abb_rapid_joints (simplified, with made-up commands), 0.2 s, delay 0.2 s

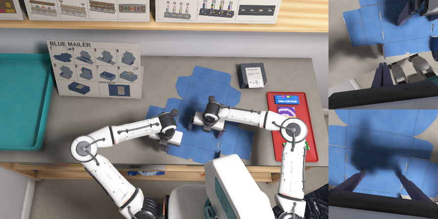R joints 110 8 -116 89 113 -69 85, 444 -1 822, -1 0 -100, -23 -97 0, 128. L joints 124 46 -114 123 115 -83 56, 336 187 897, -10 2 -99, -23 -97 0, 3. Torso joints 258. Base. Camera 8 183 2127, 39 1 -92, 4 -100 1
T_ROB_R: MoveAbsJ [110.4,7.6,-116.0,88.8,112.8,-69.0,85.3], v10, fine, tool0;
T_ROB_R: g_MoveTo 128.0;
T_ROB_L: MoveAbsJ [123.7,46.5,-113.7,123.1,115.1,-82.8,56.2], v10, fine, tool0;
T_ROB_L: g_MoveTo 2.5;
Set_torso [257.8];
Set_base [0.0,0.0,0.0];

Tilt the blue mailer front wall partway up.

T_ROB_R: MoveAbsJ [108.0,7.1,-117.2,88.4,110.6,-66.9,85.8], v50, fine, tool0;
T_ROB_L: MoveAbsJ [123.2,45.6,-113.1,124.2,117.1,-83.1,57.7], v50, fine, tool0;
T_ROB_L: g_MoveTo 0.0;
Set_base [-0.2,0.0,0.0];
